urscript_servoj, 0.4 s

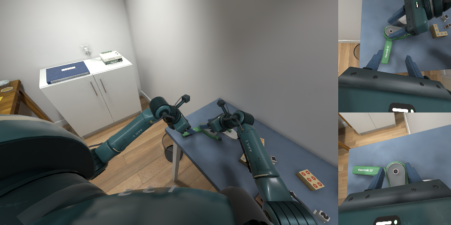R joints 38 -4 -27 64 -140 66 -40, 590 55 890, 31 60 -74, 89 -45 1, 58. L joints 18 25 -23 117 -142 80 -4, 478 118 953, 48 -42 -77, -65 -76 0, 62. Torso joints 467. Base. Camera 103 36 1399, 65 32 -69, 44 -90 0
servoj([0.6667, -0.0668, -0.4741, 1.1168, -2.4454, 1.1460, -0.7035]) # right
rq_move(122) # right
servoj([0.3113, 0.4430, -0.4058, 2.0423, -2.4793, 1.3999, -0.0705]) # left
rq_move(111) # left
set_torso([0.467])
set_base([0.000, 0.000, 0.0000])

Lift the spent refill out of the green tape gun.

servoj([0.6607, -0.0671, -0.4779, 1.0944, -2.4400, 1.1221, -0.7186]) # right
set_base([0.000, 0.000, 0.0002])
